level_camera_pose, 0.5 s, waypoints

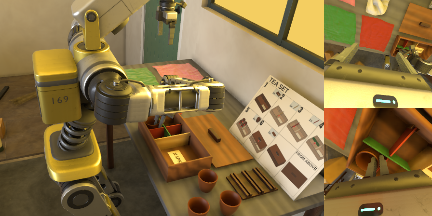R 34 741 1044, -17 98 8, 90 19 -39, 11. L 43 451 1296, 0 100 0, 37 0 -93, 110. Base. Camera 803, 4 53 84, 100 -7 0
R509685511483598508590519461011 L511613574500600500537500407110 B500500500

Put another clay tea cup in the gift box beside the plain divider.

R510676510483598508590518461011
